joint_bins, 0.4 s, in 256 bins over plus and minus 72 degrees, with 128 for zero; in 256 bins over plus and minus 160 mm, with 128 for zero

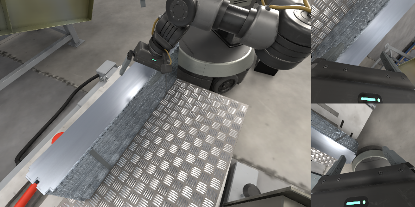R joints 126 -3 -105 95 -69 34 -170, 456 23 574, 0 0 -100, 0 -100 0, 110. L joints 79 65 -72 116 -71 -22 34, 565 386 460, 57 -10 -82, 80 -14 58, 110. Torso joints 200. Camera 605 807 862, -13 -58 -81, -96 29 -5

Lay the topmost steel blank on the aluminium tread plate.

128 128 128 128 128 128 128 255 115 127 126 121 143 121 116 255 128
